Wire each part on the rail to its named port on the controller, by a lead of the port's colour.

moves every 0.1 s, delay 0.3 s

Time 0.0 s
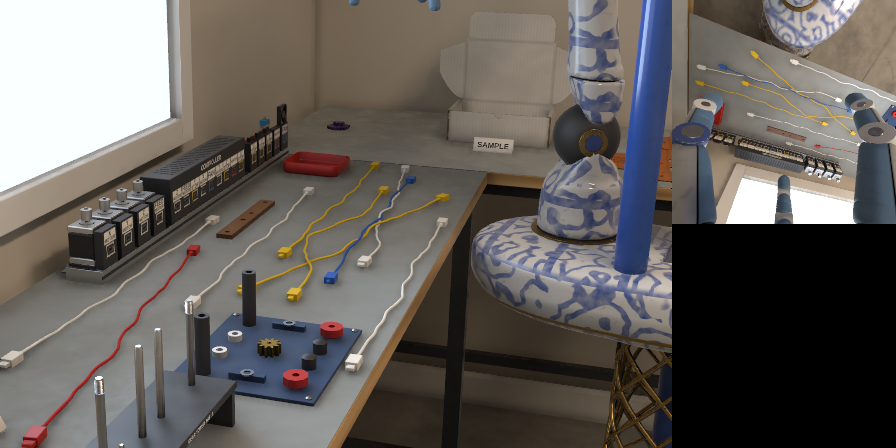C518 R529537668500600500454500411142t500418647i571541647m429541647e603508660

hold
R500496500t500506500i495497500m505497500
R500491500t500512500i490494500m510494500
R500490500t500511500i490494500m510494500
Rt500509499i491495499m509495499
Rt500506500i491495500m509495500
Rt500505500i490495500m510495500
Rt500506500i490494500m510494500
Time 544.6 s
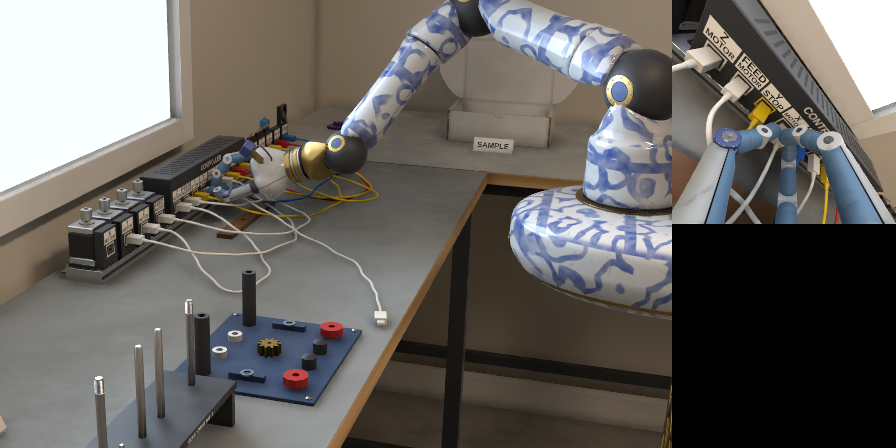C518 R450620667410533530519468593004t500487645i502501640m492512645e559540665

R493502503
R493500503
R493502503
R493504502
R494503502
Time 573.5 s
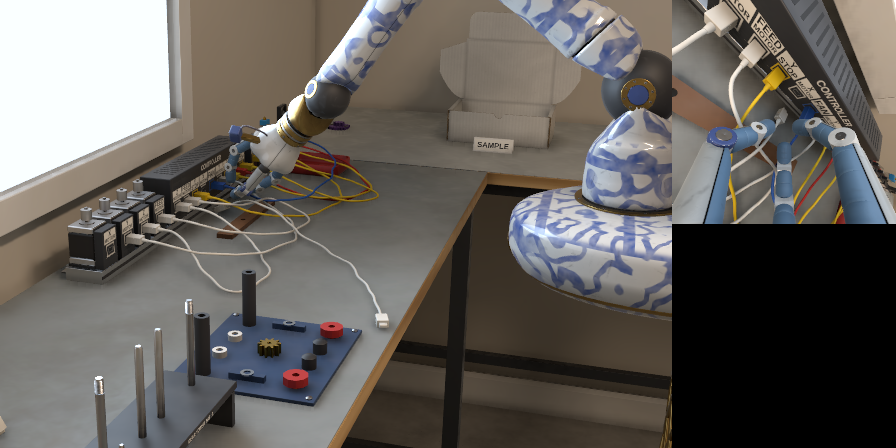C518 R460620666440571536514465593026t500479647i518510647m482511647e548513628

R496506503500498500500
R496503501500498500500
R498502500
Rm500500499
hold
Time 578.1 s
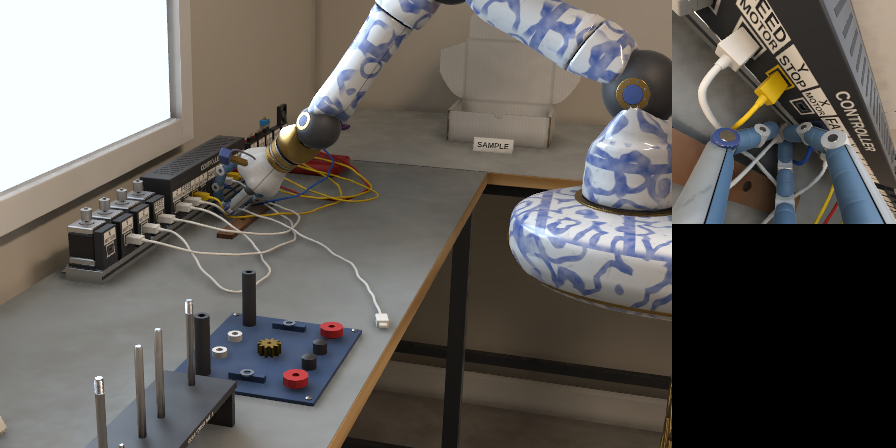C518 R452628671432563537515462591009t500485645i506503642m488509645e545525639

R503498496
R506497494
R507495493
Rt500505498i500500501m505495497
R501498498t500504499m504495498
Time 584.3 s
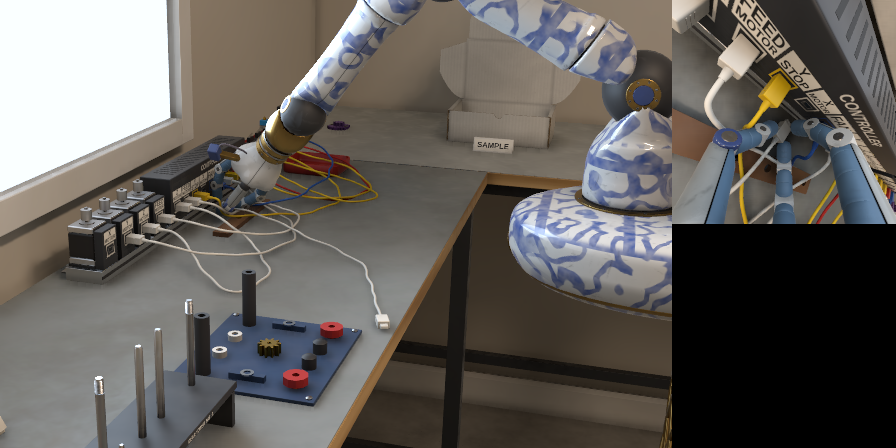C518 R454628669444573540520465592018t500484647i515508647m485510647e539523622

Ri494497497
R499500501500500501500t500507497i499500500m507491496
Rt500506497i502501501m505492496
Rt500505498i503502503m504493498
R500500500t500504499i504502503m502494499
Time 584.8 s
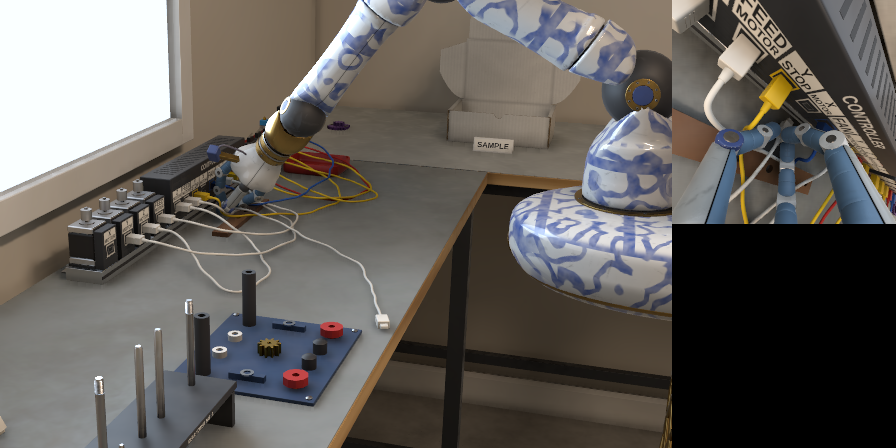C518 R453628669444573540520466592007t500487646i504502641m489512646e539523622

Rt500503499i505503503m501494499
R502500499500499500500
R504498498501498501500m501495499
R506496497501497502500t500503499
R507494497501496503500m501495499
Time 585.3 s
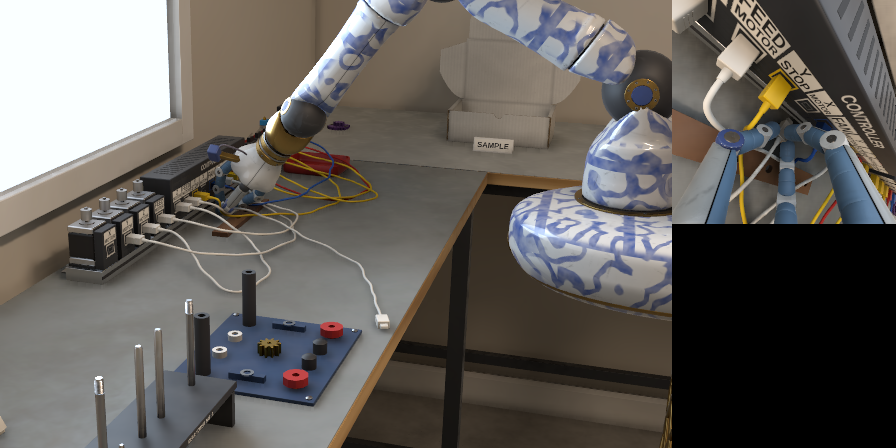C518 R453628669444573540520466592011t500486647i508505644m488511647e540523623

R508492496502494504500
R507489496504493506500i501501501m501496499
R504488497504492508500t500503499
R502487497504491509500
R500489498504492508500
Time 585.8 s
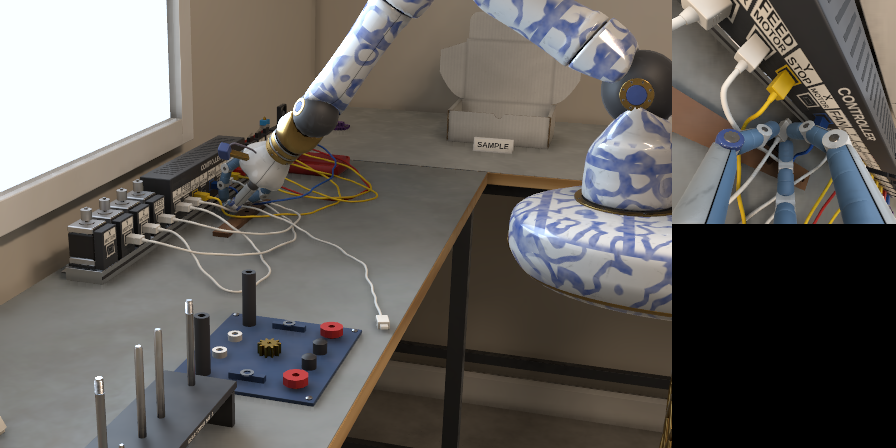C518 R456626667439569538516464592013t500485647i510506645m487510647e545519632

R499492499503494506500
R499497499501496504500
hold
R500500500
hold
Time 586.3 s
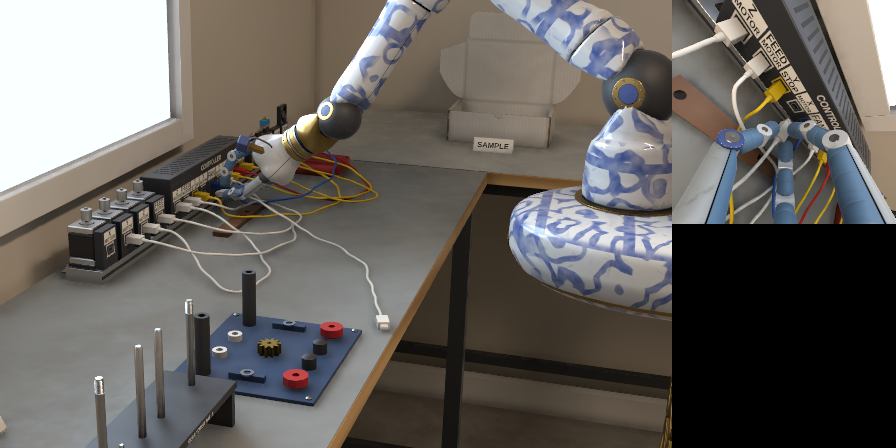C518 R456620666425557533509459591014t500485647i511507646m486510647e553519645

hold
hold
R499500501499499500500
R496500501499498500500
R493499502498497501500
R491499502497496501500
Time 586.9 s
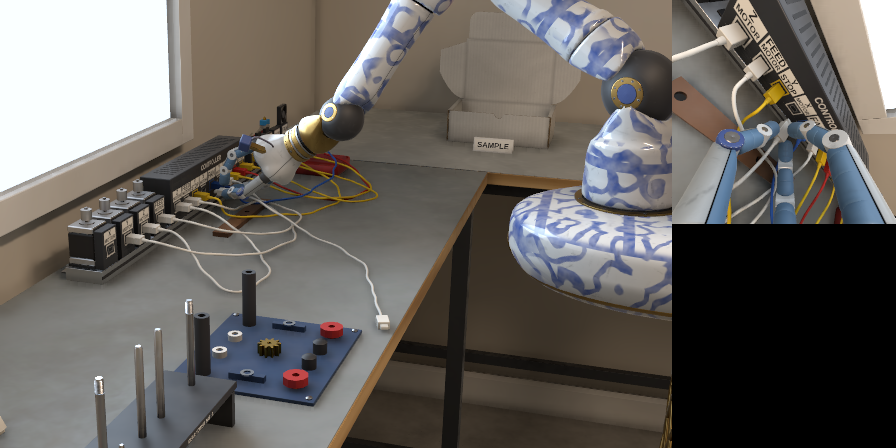C518 R456620666424556532508459591014t500485647i511507646m486510647e553519645

R493499502497496501500
R495499501498497500500
hold
hold
hold
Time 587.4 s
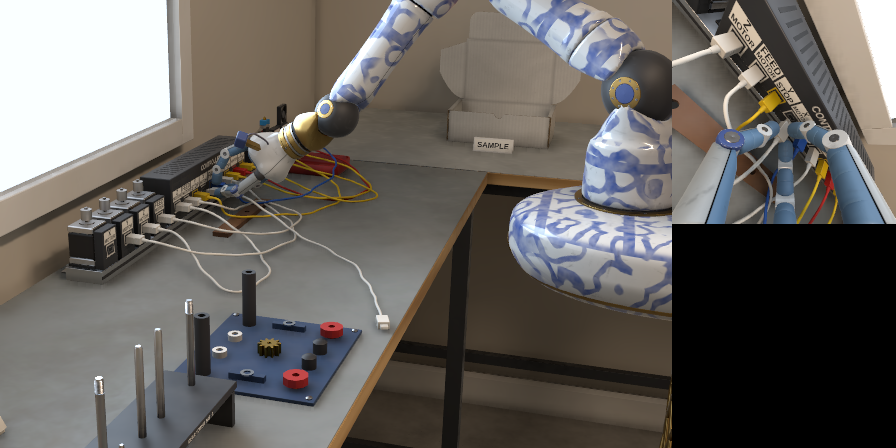C518 R453619666422557525503463593014t500485648i511507646m486510647e554521649

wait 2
R499500501499499501500
R497500501
R497499501499499500500
R498499500
R499500501
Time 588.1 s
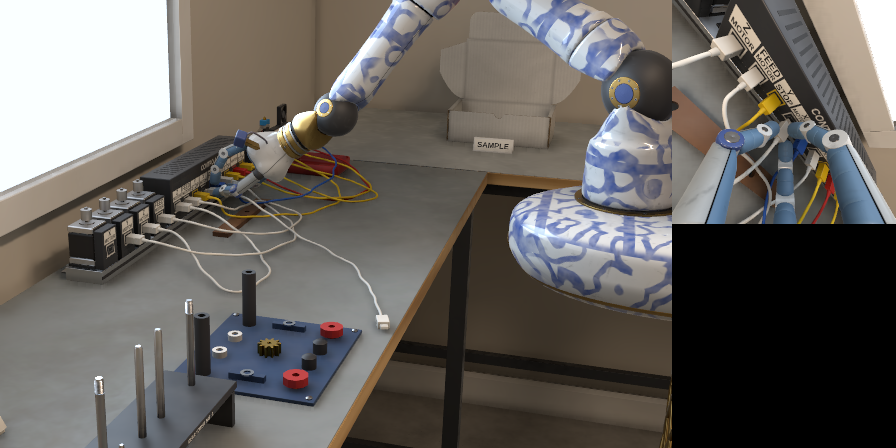C518 R452619667421557524502464593014t500485648i511507646m486510647e555522650

hold
R498500501
hold
hold
hold
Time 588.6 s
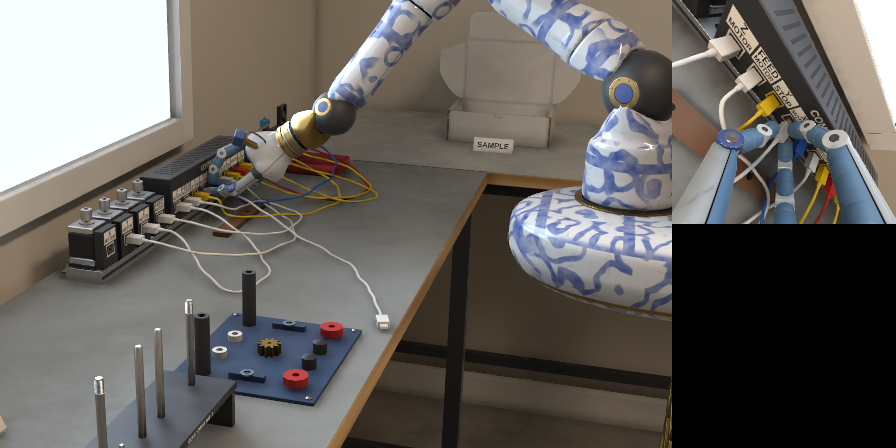C518 R451619667421557523501464593014t500485647i511507646m486510647e555523651

hold
hold
R499500500
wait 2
R500500500
R501500500
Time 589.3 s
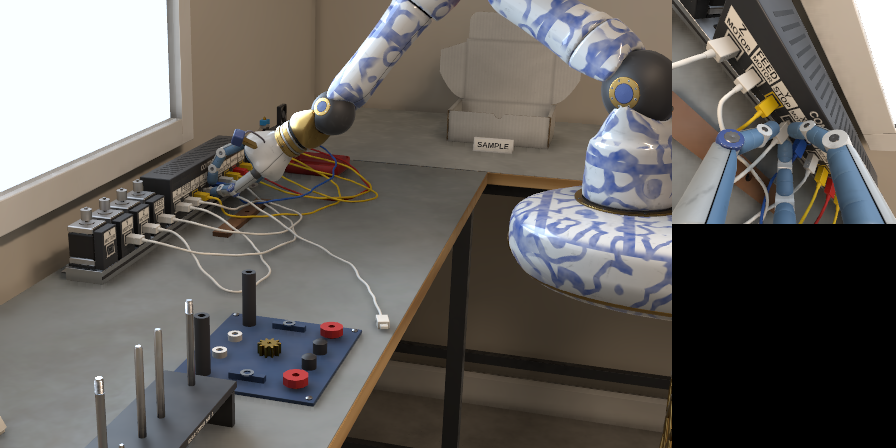C518 R451619667421557523501464593014t500485647i511507646m485510647e555523651

hold
R500501499
R499501499
hold
R499499500
hold
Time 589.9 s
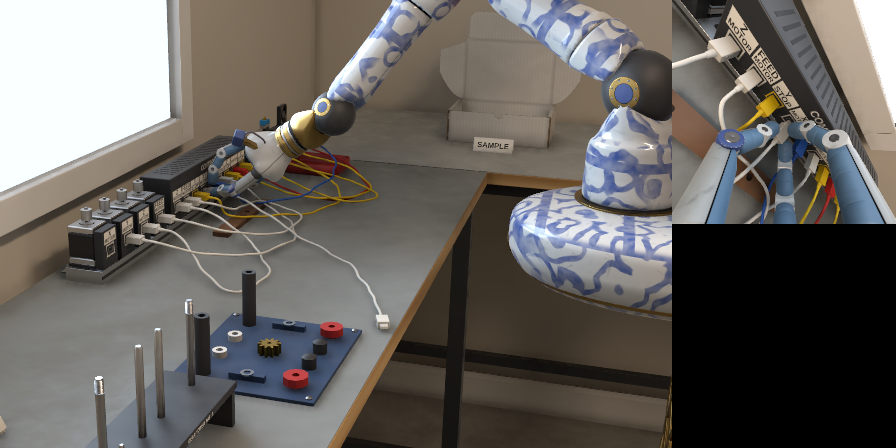C518 R451620667421557523501464593014t500485647i511507646m486510647e555523651

R499500500
hold
hold
hold
hold
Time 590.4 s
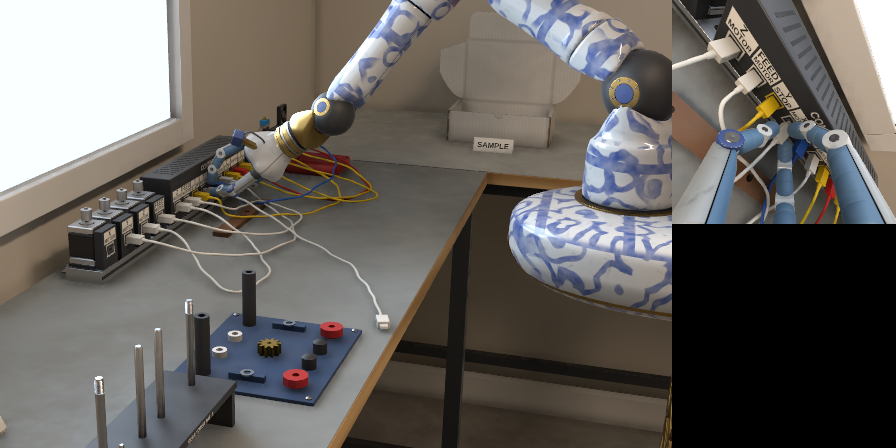C518 R451619667421557523501464593014t500485647i511507646m485510647e555523651

R500500501500500504500
R500500501501500507500
R501500501501500508500
R501500500502500508500
R501500501502500509500
R501500501501500509500
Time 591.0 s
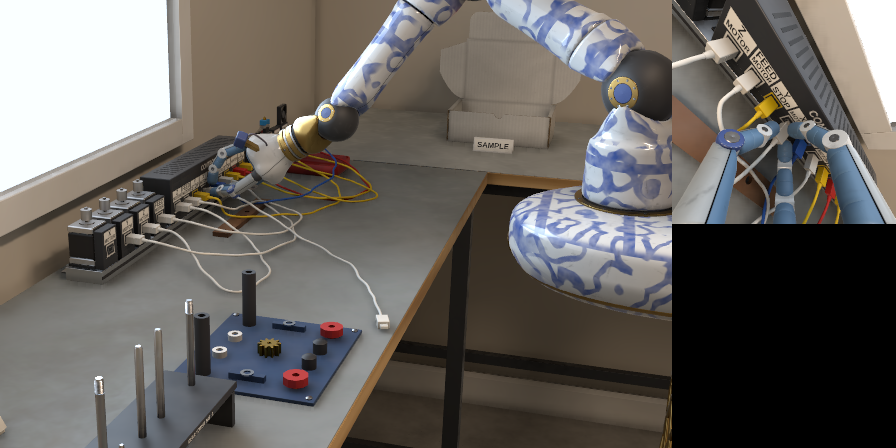C518 R451619667417551524504464593014t500485647i511507646m485510647e556525655

R501501500501500509500
R500500500502500508500
R500500500501500505500
hold
hold
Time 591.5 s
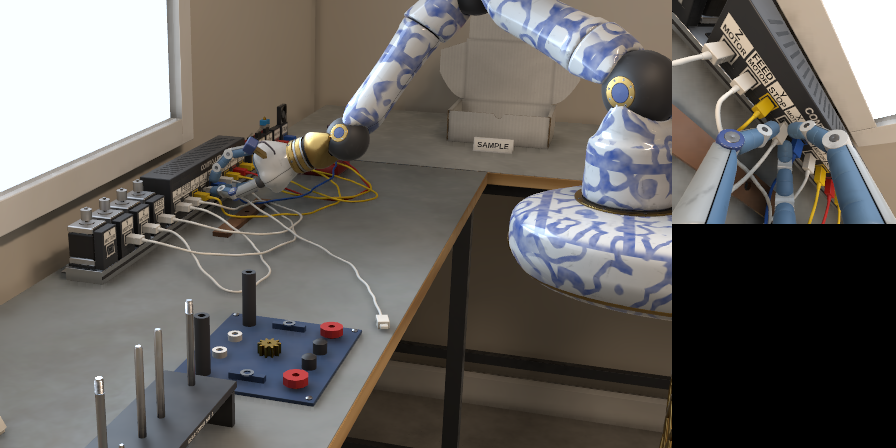C518 R451619667411537525510462592014t500485647i511507646m485510647e558532660

R500500500
hold
hold
hold
hold
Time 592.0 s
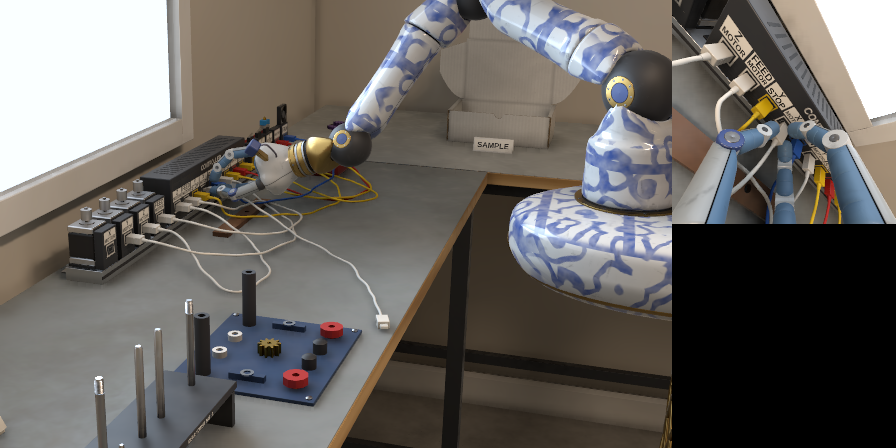C518 R451619667410536525511462592014t500485647i511507646m485510647e558533661

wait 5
R501500500
R502500499t500506497i496497498m508495496
R503500499t500511494i490494494m514492492
Rt500516492i484491490m520488488
R501500499t500516492i487492491m519486488
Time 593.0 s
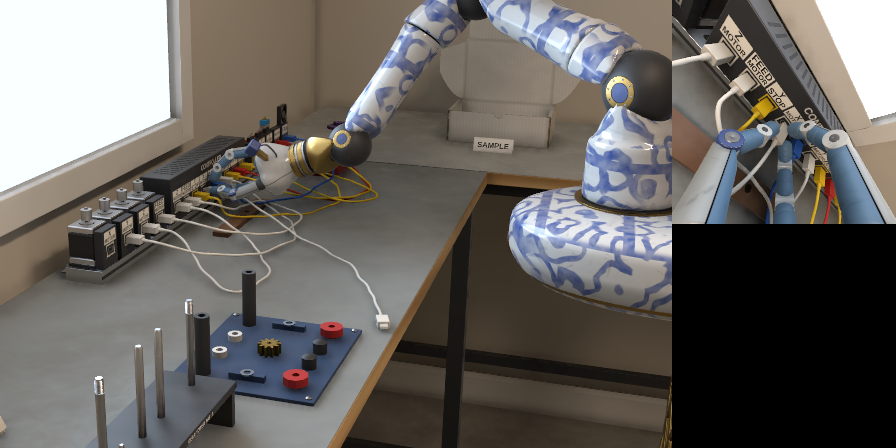C518 R452619667410536525511462592014t500485647i511507646m485510647e558533661

Rm515483489
Rt500512494i495497497m512484491
Rt500510495i498500499m509485493
Rm509485493
Rm509485493
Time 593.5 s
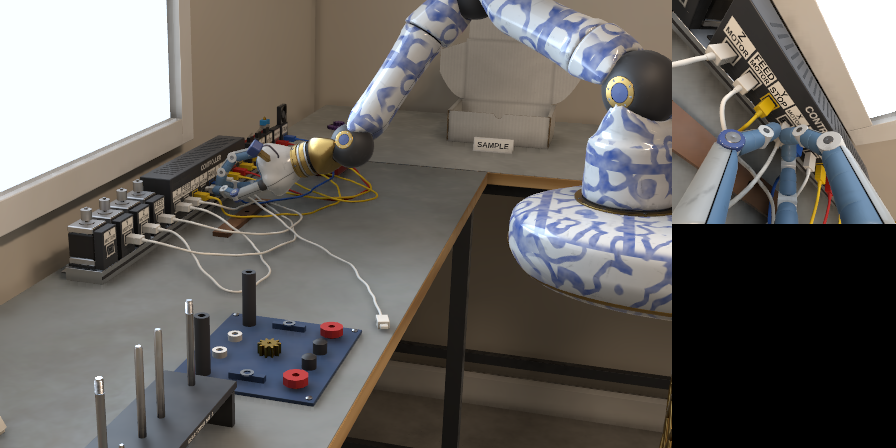C518 R452619666410536525511462592004t500488646i503501641m491512646e558533661

hold
Rm509484493
hold
Rt500512494i497499498m510483491
Rm510483491
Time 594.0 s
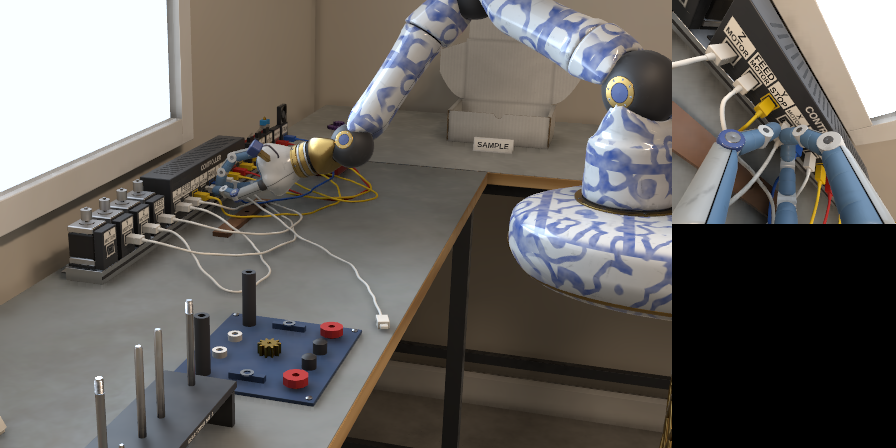C518 R452619666410536525511462592005t500487647i502501641m490512646e558533661

Rm511482491
Rt500513493i497499498m511482490
R500500500498500499500
R500500500496501498500t500514493m512481490
R500500500495501498500m512481489
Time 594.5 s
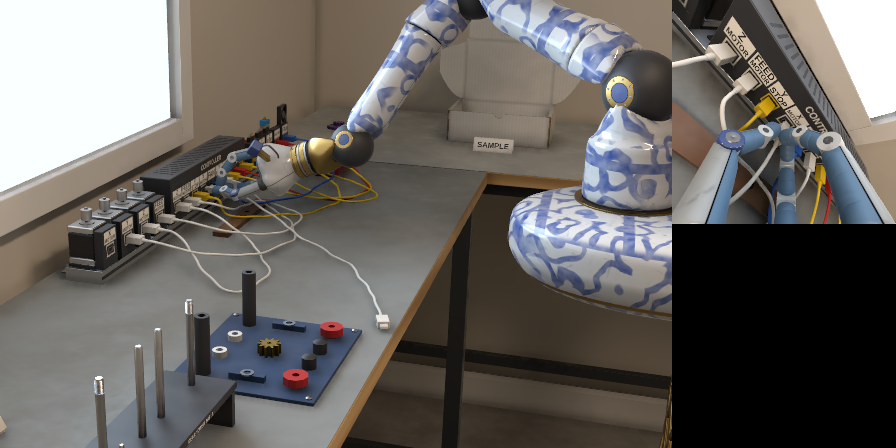C518 R452619666410536525511462592004t500487647i502501640m489511647e558533661

R500501500496501498500i497499499
R500501500497500498500t500515492
Ri497499498m513480488
R500499500
Ri497499498
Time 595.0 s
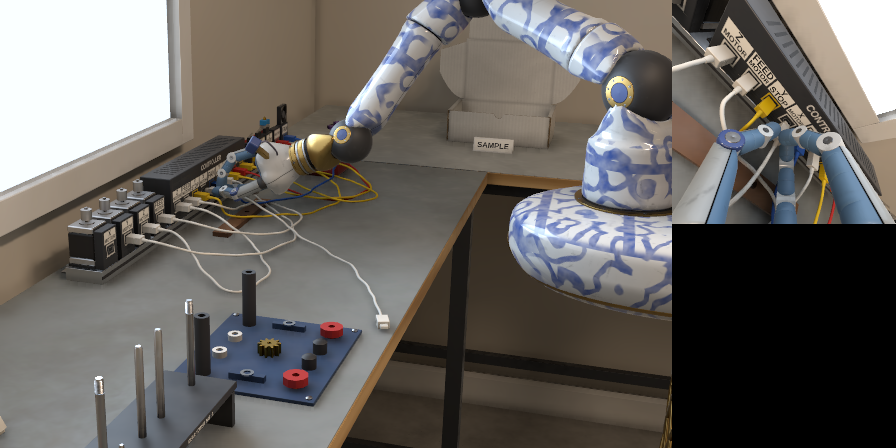C518 R452620667411540524511467594004t500487647i501501640m489510647e559532661

Rt500516491m514479487
hold
hold
R498499500501500500500
R496499501503500500500
R496499501i498499499
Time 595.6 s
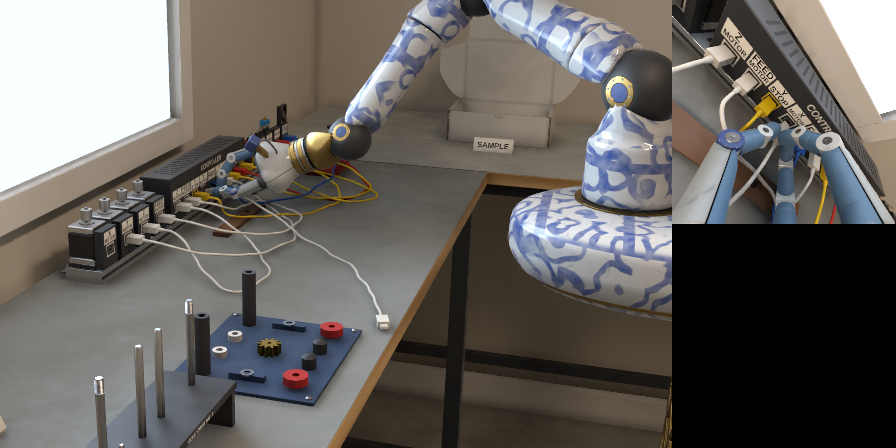C518 R452620666412541523510468594004t500487647i501501640m488510647e559531661

R497499501
hold
R498500502i499500500m514479487
R498501502498500500500
R498500502497501500500
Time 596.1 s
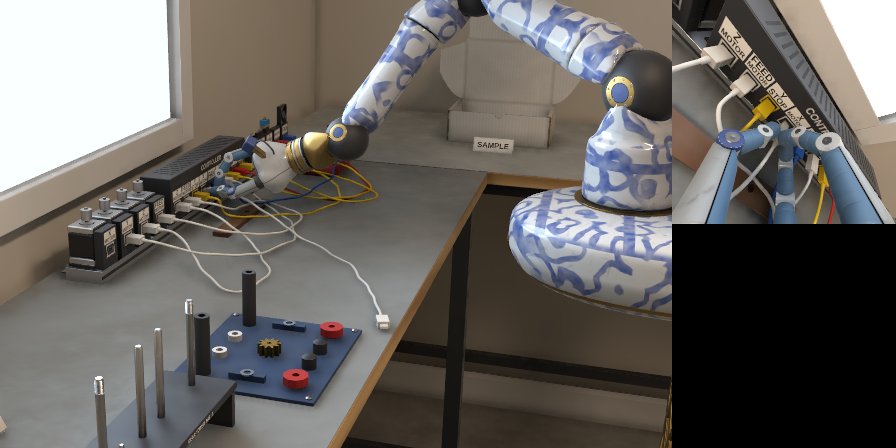C518 R451619667412540524510466593004t500487647i500501640m488510647e558531660

R498499501501501500500
R497498500506500499500
R497499500504500499500
R498500501499500500500t499517491i501500500
R498501502497500501500
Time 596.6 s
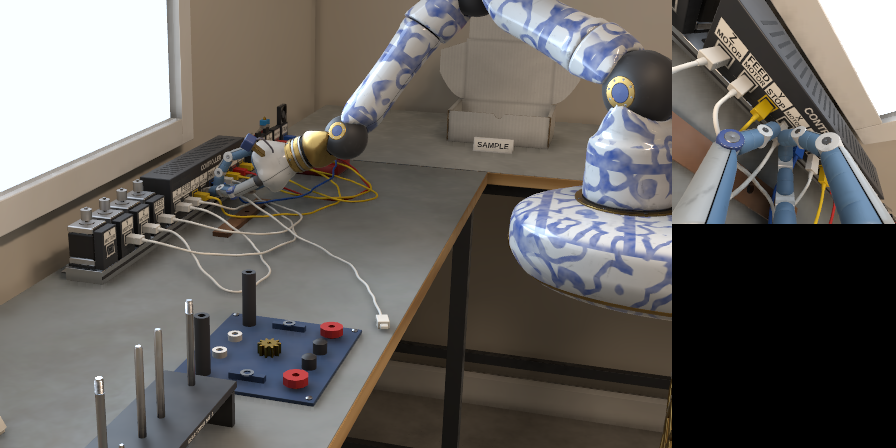C518 R451619667412541524511467594004t500486647i500501640m488509647e558531660

hold
R498500501
hold
hold
R498501501500500505500
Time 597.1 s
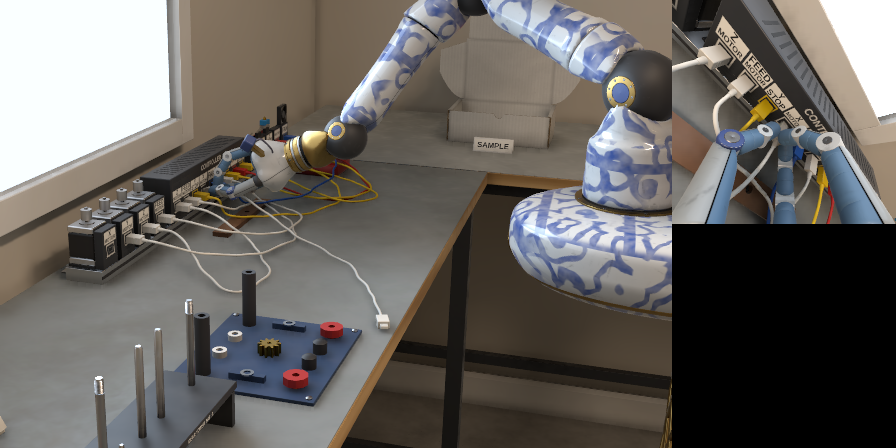C518 R451619667412541524510466593004t500487647i501501640m488509647e557531660

R499502500499500510500
R499504501495500509500
R498504502492500506500t499517491i501500501
R497500502495500503500t499517491i494496496m515481487
R496497501502500500500
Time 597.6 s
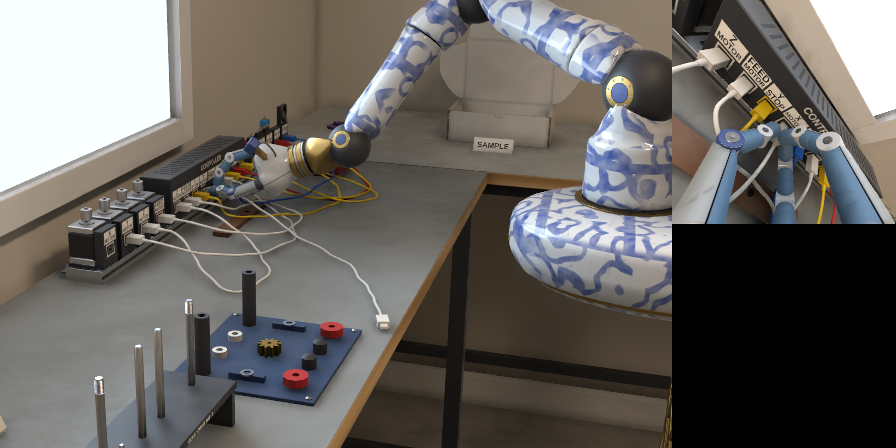C518 R451619667409534524513468594004t500487647i501501640m488509647e558534662

R495499500510500498500t499517491i498499499m514480488
R494503499514500497500
R494501500
R495496502501501500500
R495499503494500502500
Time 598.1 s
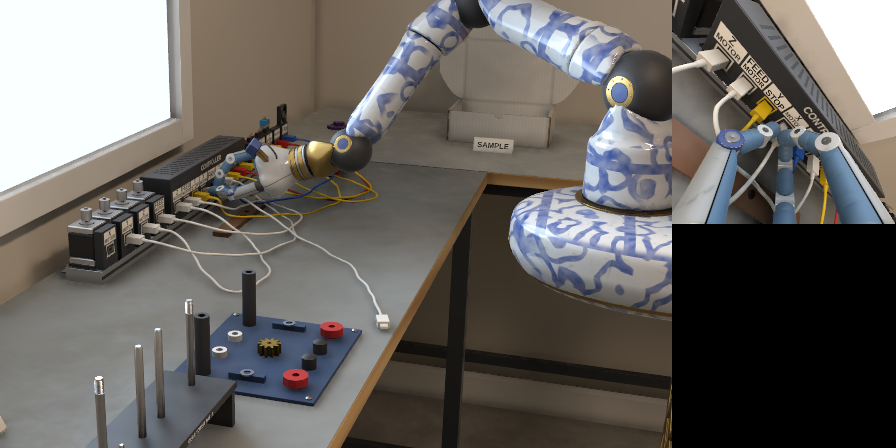C518 R451620667409533525513466593003t500487647i500500640m487509646e559536663

R495503503490500503500
R495502503495500502500
R495498502501500500500
hold
hold
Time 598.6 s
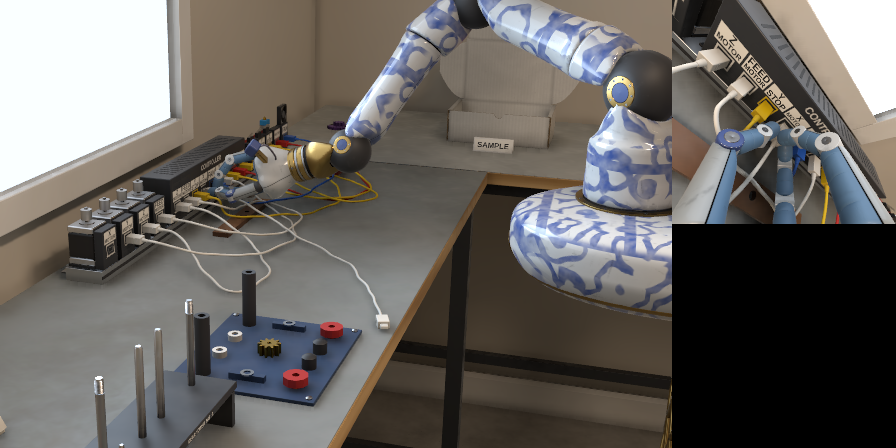C518 R450620667409533524514469594004t500486647i501500640m488509646e558537663

hold
R495501503498500501500
R495503503497500502500
R495500503499500501500
R494498502503500500500
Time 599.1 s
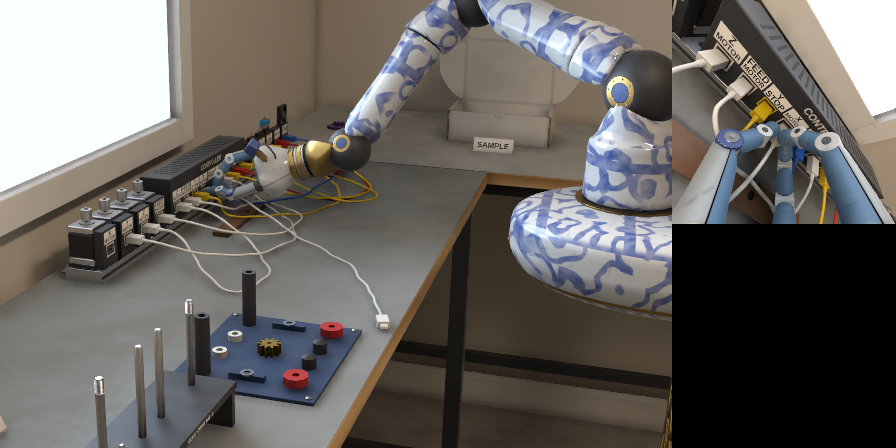C518 R450619667409533524513467594004t500486647i500500640m488509646e558536662

R494498502507500499500
R494501501510500498500
R494503501511500498500
R494503501510501498500
R494499502504501499500
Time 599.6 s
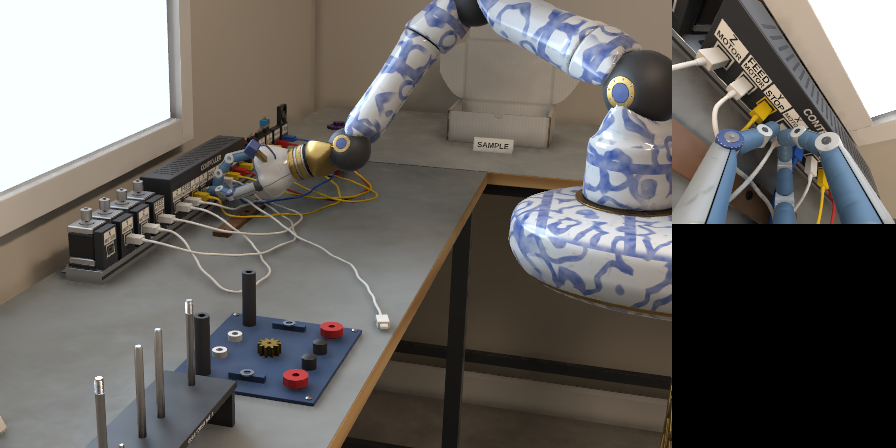C518 R450619667409533525512463592004t500486647i500500640m488508646e558536662

R495496502499500501500t500517491i495497496m519488488
R495497503495500502500
R495500503493500502500
R495500503495500502500
hold
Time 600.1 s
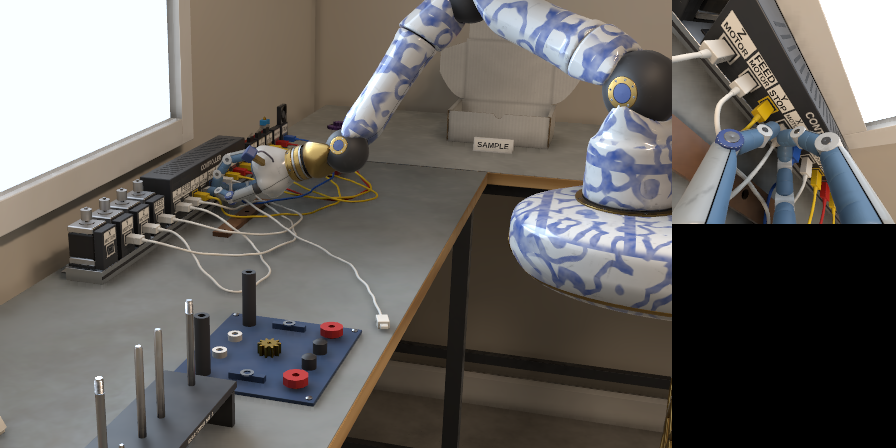C518 R450619667410533528512457590003t500486647i500500639m488509646e555534659

hold
hold
R496501502
R495503502
R495505502
R495501502
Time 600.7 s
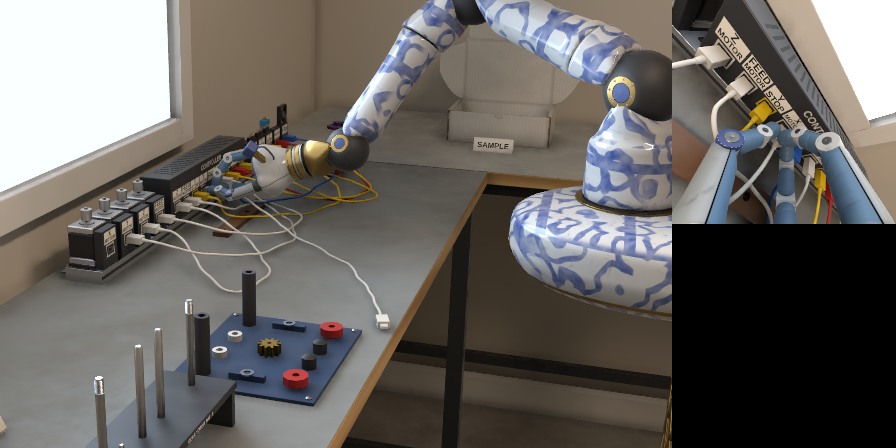C518 R450619667409533526512462592003t500487646i500500639m489510646e557535661

R494498502
R494500502
R494504502
R494502503
R493498503
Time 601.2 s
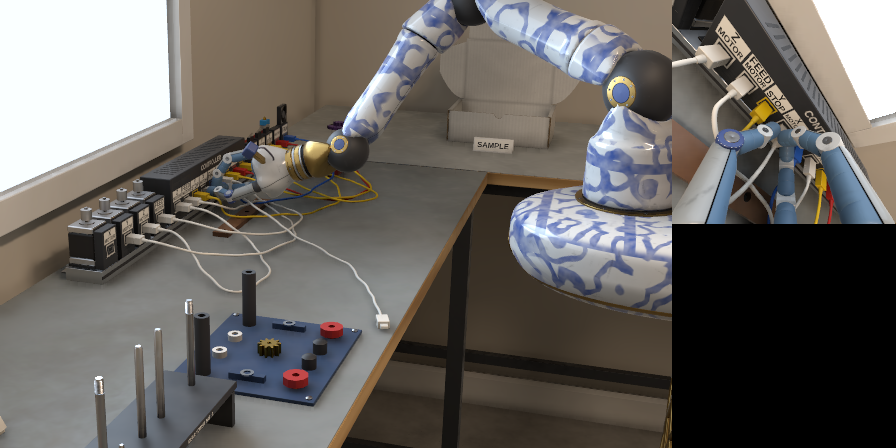C518 R450619667409533526513462592003t500487646i500500639m489510646e556535661

R493499503
R494503502
R494502502
R494499502
hold
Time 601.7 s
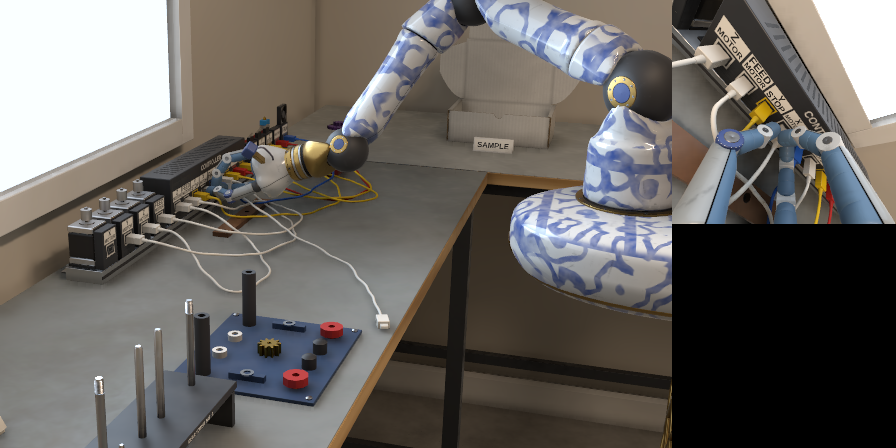C518 R450620667409533526513462592003t500487646i501501639m489510645e556536661

hold
hold
R495503503
R494505503
R494501503501500500500
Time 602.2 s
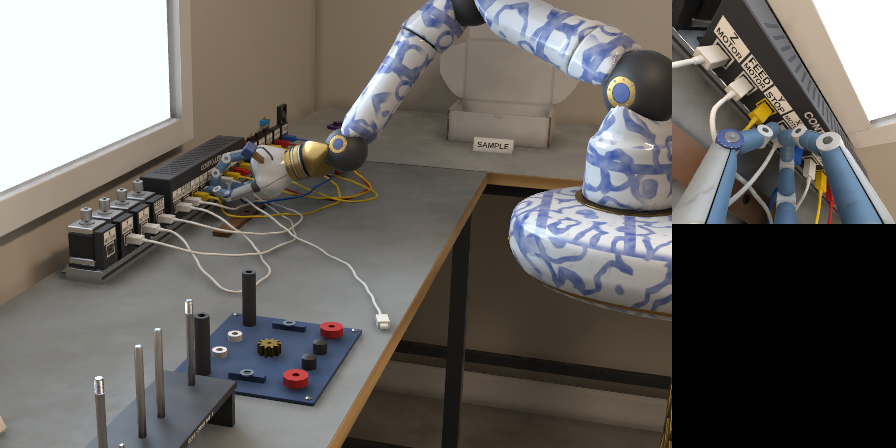C518 R449619667409533526513462592004t500487646i501501640m490511645e556535660

R494497502
R494500502
R495504502
R495502502
R495498502
